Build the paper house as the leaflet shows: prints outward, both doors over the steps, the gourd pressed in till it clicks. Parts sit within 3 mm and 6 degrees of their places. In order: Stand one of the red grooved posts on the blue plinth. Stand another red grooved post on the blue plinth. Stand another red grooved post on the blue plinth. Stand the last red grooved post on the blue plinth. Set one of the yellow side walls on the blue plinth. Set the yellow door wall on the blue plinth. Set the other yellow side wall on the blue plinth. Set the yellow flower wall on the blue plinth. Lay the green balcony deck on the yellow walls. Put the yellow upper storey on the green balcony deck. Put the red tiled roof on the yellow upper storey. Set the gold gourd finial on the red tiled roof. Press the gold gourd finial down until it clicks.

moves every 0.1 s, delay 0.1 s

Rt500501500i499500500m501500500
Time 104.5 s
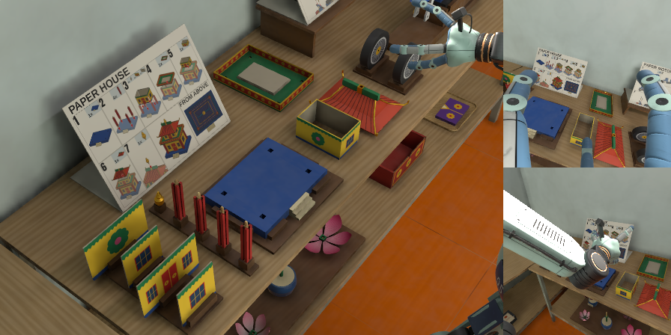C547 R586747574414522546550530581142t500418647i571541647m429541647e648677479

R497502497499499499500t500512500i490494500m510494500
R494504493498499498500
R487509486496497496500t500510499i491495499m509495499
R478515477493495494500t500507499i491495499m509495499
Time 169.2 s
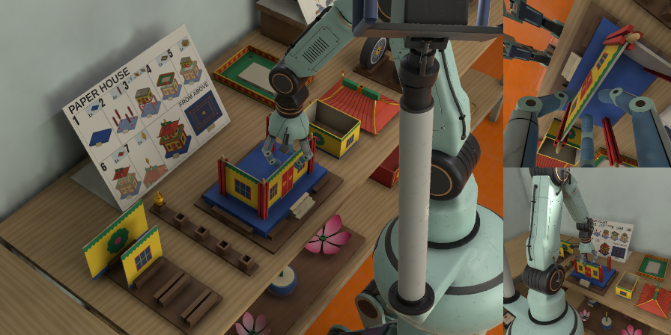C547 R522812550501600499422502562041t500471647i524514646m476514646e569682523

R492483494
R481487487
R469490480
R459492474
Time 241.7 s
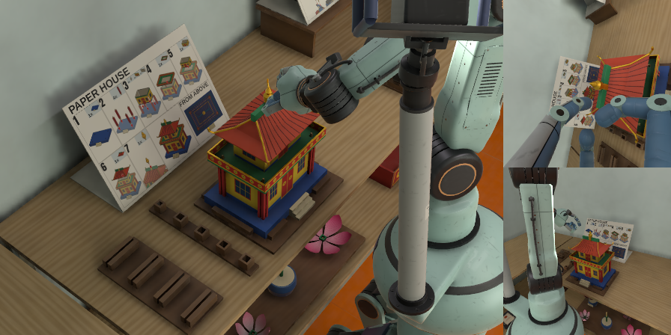C547 R516753542469556577522583448017t500492650i518511616m482510616e609678520

Rt500437496i548527525m452528525
Ri534519508m466520508
Rt500478493i518511498m482511498
Rt500491496i507504498m493504498
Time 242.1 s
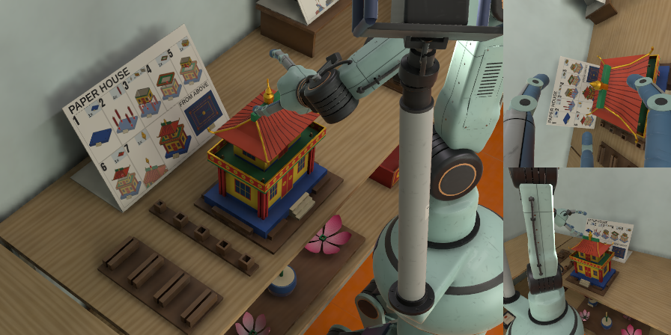C547 R516753542469556577522583448136t500424649i566538648m434538648e609678520

Rt500496498
hold
hold
hold
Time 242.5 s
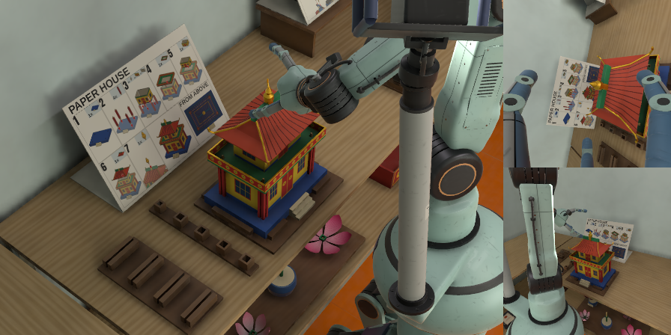C547 R516753542469556577522583448142t500418647i571541646m429541646e609678520

hold
hold
hold
hold
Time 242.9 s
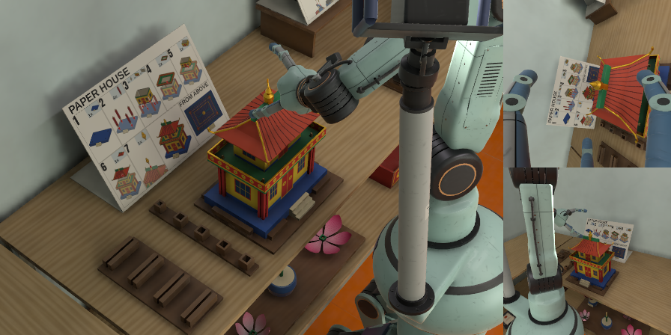C547 R516753542469556577522583448142t500418647i571541646m429541646e609678520

hold
hold
hold
hold
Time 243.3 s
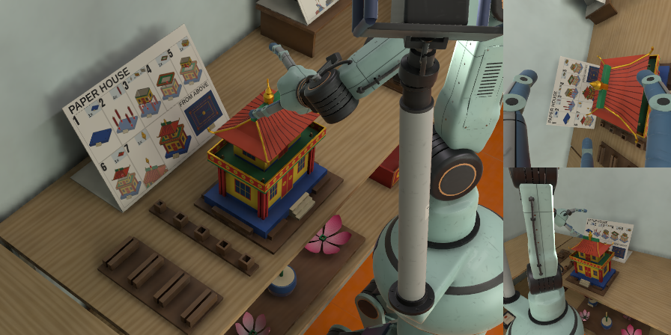C547 R516753542469556577522583448142t500418647i571541646m429541646e609678520

done
